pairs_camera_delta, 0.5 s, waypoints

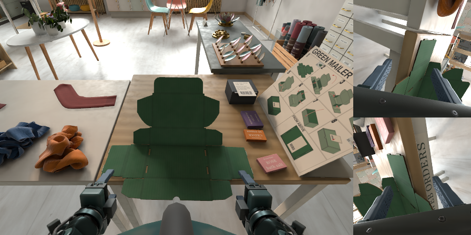R 195 208 522, 0 -21 98, 0 98 21, 74. L -198 205 525, 0 -21 98, -1 -98 -21, 74. Base. Head 0 43. Camera 528, 0 -73 -68

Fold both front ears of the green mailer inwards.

R: position x=-52 y=+0 z=-4 rotation rx=+0.0 ry=+0.7 rz=+0.9 grip=-15 | L: position x=+54 y=-3 z=+1 rotation rx=+0.0 ry=+1.0 rz=+0.8 grip=-13 | base forward=+0 left=+0 turn_left=+0.0
